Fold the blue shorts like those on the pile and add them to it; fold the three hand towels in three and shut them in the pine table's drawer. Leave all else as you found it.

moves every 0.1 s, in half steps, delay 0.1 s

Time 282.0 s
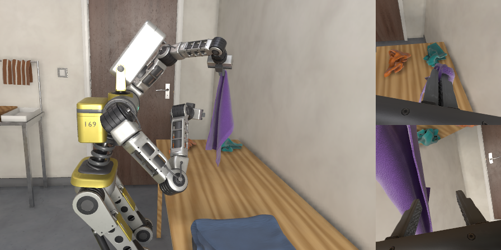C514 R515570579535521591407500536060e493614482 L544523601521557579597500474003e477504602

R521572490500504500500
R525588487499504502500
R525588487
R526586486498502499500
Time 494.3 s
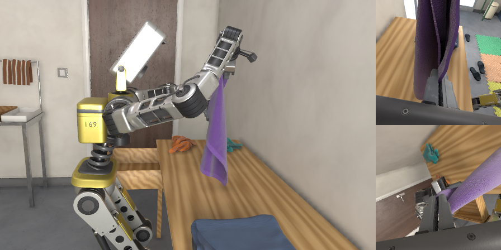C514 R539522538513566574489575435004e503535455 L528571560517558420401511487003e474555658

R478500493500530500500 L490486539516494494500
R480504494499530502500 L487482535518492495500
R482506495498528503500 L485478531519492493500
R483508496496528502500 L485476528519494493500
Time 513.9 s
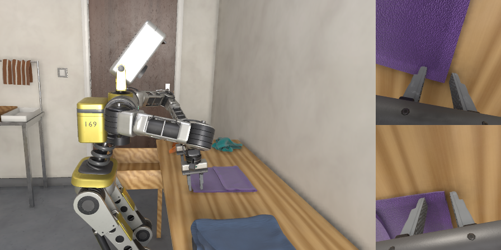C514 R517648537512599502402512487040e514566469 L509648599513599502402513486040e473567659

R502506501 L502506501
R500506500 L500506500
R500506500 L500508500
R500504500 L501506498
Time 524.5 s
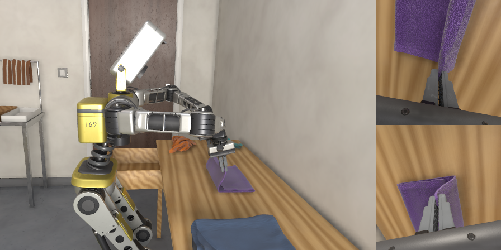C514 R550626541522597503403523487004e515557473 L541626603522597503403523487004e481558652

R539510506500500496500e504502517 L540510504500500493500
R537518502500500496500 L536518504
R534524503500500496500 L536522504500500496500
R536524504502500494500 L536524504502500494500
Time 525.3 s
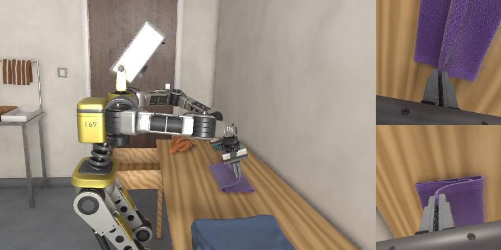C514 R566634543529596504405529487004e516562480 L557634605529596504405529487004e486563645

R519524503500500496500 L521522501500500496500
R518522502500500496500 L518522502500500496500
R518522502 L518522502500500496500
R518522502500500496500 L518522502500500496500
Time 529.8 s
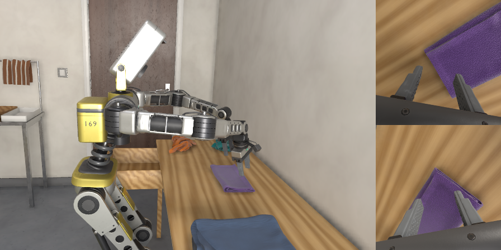C514 R570628545521596516452525416054e516562479 L562628605518598499450509414054e489562641

R490510501494466501500 L490512496490468505500
R491510499494466501500 L490512496490468505500
R489512498494466501500 L490510496490468505500
R489512498494466501500 L489512498490466505500
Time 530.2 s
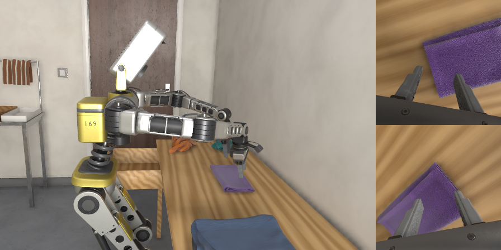C514 R568630545517597517472521406054e516563479 L560630604515599496469501405054e489564641

R490512501494466501500 L490512496490466505500
R490510501494466501500 L490512496488468504500
R488510500494466501500 L490510496488468504500
R488510500494466501500 L490510496488466507500
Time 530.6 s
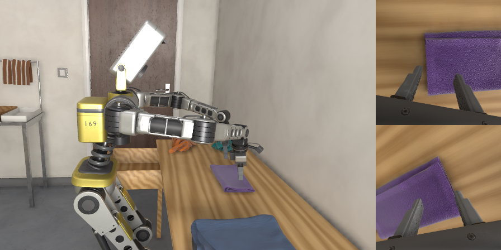C514 R566632545512598517496517402054e516565480 L558632604514599491494492401054e488567643

R491512499494468501500 L493510496490468505500e497502505
R496508500497480501500 L496506500493482503500
hold
L500500500
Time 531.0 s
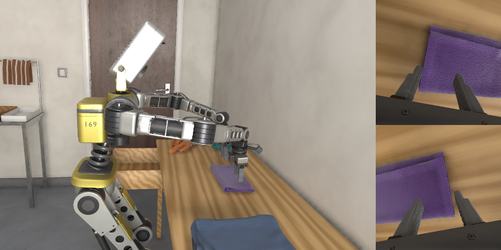C514 R564634545508598516515514402054e516566480 L556634603512598487512485402054e487567644

L500502500500500500500
R500502500 L500504500
R500516500499500502500 L500516500499500502500
R500532500501500503500 L502530501
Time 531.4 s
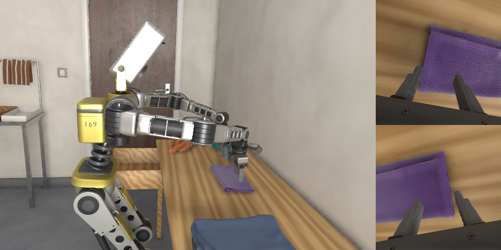C514 R564635545508598516515514402054e516566481 L556635603512598487512485402054e487568644

R500538500501500503500 L502538501498500503500
R502536501501500503500 L500538500498500503500
R502536501501500503500 L500538500498500503500
R502536501502500504500 L502536501
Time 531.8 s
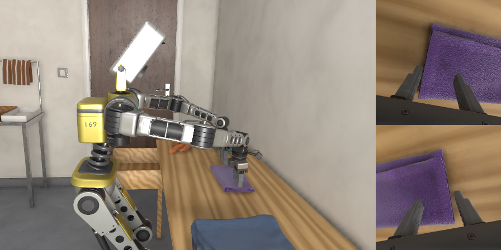C514 R564644545505599516514515402054e516571483 L556644603509598485512484402054e488572641

R500522500 L502522501
R500506500
hold
hold
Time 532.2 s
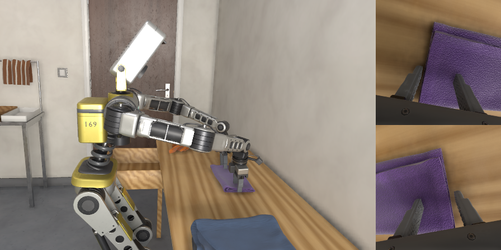C514 R564646545504598517514516402054e516573484 L557647603509598485513484402054e488574641

L500500500
R500502500 L500504500
R500504500 L501506498
R499506502 L501508498
R501506503 L501508498
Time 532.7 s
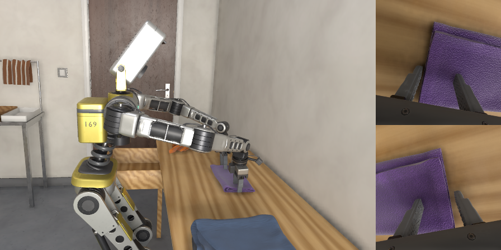C514 R564647545504598517514516402054e516573484 L557648603509598485513484402054e488575640

R502506501 L501508498
R500506500 L501508498
R500504500 L500508500
R499504502 L500508500
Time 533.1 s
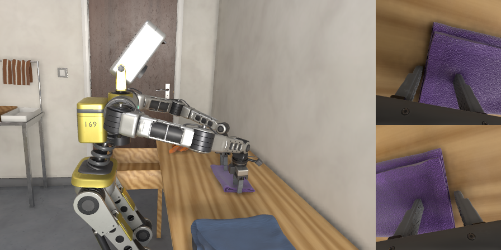C514 R565648545504598517514516402054e516574484 L557649603509598485512484402054e488575640

R501506503 L500510500
R502508501
R502508501
R502508501
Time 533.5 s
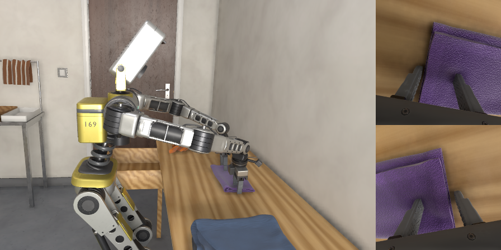C514 R565649545504598517514516402054e516574485 L557649603509598485513484402054e489575639

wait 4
R502506501
hold
hold
R501506503500500500492 L499508497499500502491
R501506506 L502508494
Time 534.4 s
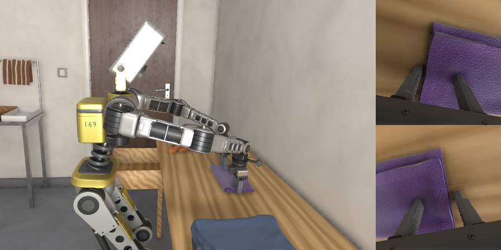C514 R565649545504599516514516402054e516574485 L557649603509599486513484402054e489575639

R499504509501500498491 L501508491497500501490
R499504509 L501506491
R498504506500500500491 L500506493500500500490
R499504509 L499506490
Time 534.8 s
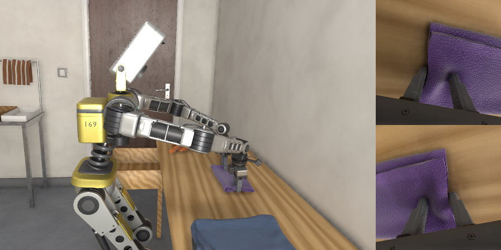C514 R564649547505598517514516402029e516575486 L557649601509598484513483402030e489576639

R498506506499500502492 L500508493502500501492
R497506508 L501508491
R498506506500500500490 L500508493502500501490
R497504508 L501508491500500500490
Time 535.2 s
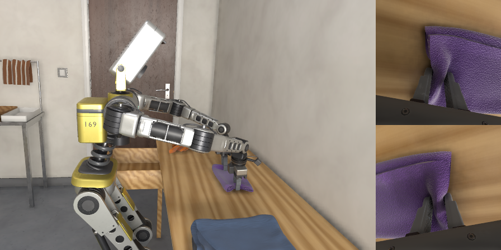C514 R564649549505598517514517402014e516575487 L557648599509598485513483402015e490576638

R498508506497500501493 L500510493500500500493
R499506509 L499510490
R498508506499500502495 L499512494502500501494
R501508503500498500495 L500510496501502503494
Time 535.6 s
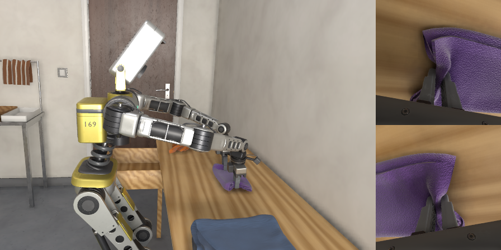C514 R564648550505599517514516402010e516574489 L558648598510598484513483402010e490576637

R502508501500498500495 L498510499501502503495
L498510499500500500495
R500508500 L500510500500500500495
hold
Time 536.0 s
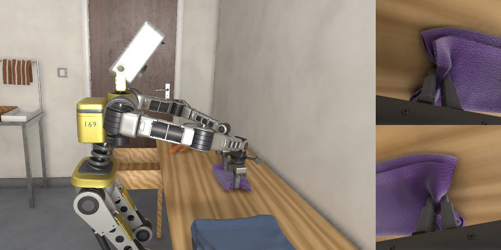C514 R564648550505598517514516402010e516574489 L558648598510598485513483402010e490576637

hold
R500502500 L498504499
R500496500 L498496499
R503492499 L500492500
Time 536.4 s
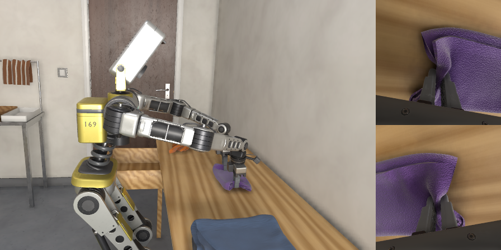C514 R564647551505598517514516402010e516574488 L558648598509598485513483402010e490575637

R503486499 L500488500501502503500
R500484500 L500484500
R498482499 L500480500
R493472496500504500500 L501470498500504500500
